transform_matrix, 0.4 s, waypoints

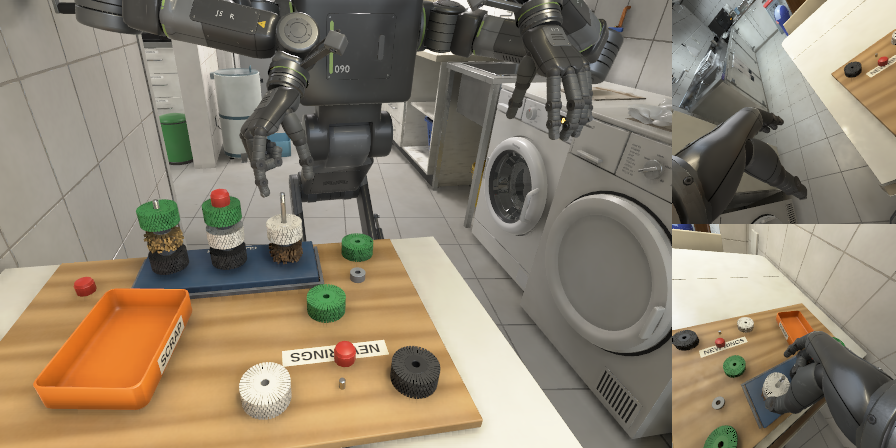R 468 -212 184, 28 20 -94, 57 -82 0, 48, tips 15 4 125, 15 90 126, 6 43 74, -10 40 65, -21 39 59. L 481 184 259, 0 0 -100, -100 0 0, 96, tips 15 12 123, 21 -106 124, 4 -106 125, -13 -107 122, -28 -104 102. Base. Camera 1025 -252 421, -85 18 -49, 20 98 1
right matrix: 0.770 0.573 0.281 0.468 0.538 -0.820 0.196 -0.212 0.342 0.000 -0.940 0.184; gripper: 0.048; thumb: 0.015 0.004 0.125; index: 0.015 0.090 0.126; middle: 0.006 0.043 0.074; ring: -0.010 0.040 0.065; little: -0.021 0.039 0.059
left matrix: 0.000 -1.000 -0.001 0.481 -1.000 0.000 0.000 0.184 0.000 0.001 -1.000 0.259; gripper: 0.096; thumb: 0.015 0.012 0.123; index: 0.021 -0.106 0.124; middle: 0.004 -0.106 0.125; ring: -0.013 -0.107 0.122; little: -0.028 -0.104 0.102
base: 0.000 0.000 0.000

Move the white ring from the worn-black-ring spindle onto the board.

right matrix: 0.772 0.572 0.278 0.462 0.538 -0.820 0.193 -0.222 0.338 0.001 -0.941 0.103; thumb: 0.015 0.003 0.125; ring: -0.010 0.040 0.066
left matrix: 0.000 -1.000 -0.001 0.481 -1.000 0.000 0.001 0.184 -0.001 0.001 -1.000 0.259
